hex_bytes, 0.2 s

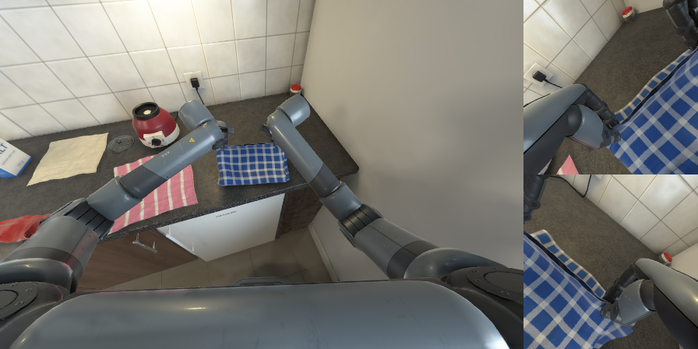R 54 508 514, 1 100 -8, -21 8 97, 0, tips 17 35 124, 24 51 125, 6 51 126, -13 47 121. L -153 506 493, -1 100 -6, -8 -7 -99, 0, tips 17 -36 124, 24 -53 125, 6 -51 126, -13 -47 121. Base. Head -2 55. Camera 1511, 0 82 57, 100 0 0

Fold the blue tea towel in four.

7AF83E842862807855FF280080080080080080080080080080080080082C77E84A79A802851FFF800800800800800800800800800800800800800800800800800
